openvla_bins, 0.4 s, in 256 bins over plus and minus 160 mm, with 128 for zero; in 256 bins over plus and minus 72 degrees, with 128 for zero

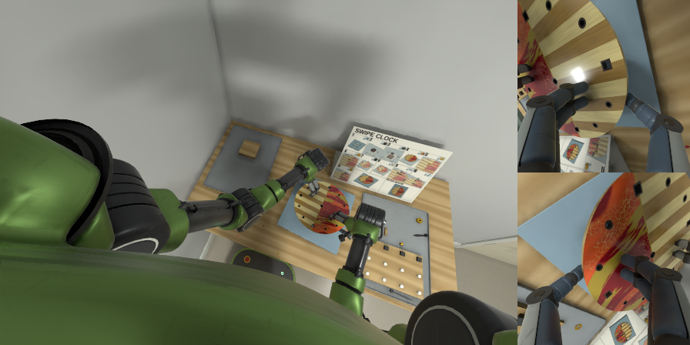R 345 225 866, -25 10 96, -52 -85 -5, 47, tips 0 -32 145, 12 32 147, -12 31 146. L 234 82 938, 24 72 65, -53 -47 71, 47, tips 0 35 146, 12 -29 146, -12 -29 146. Base. Camera 1828, 0 -46 -89

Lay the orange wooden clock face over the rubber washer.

128 136 143 129 128 128 63 128 128 128 128 128 128 128 128 128 128 136 143 128 128 128 66 128 128 128 128 128 128 128 128 128 128 128 128
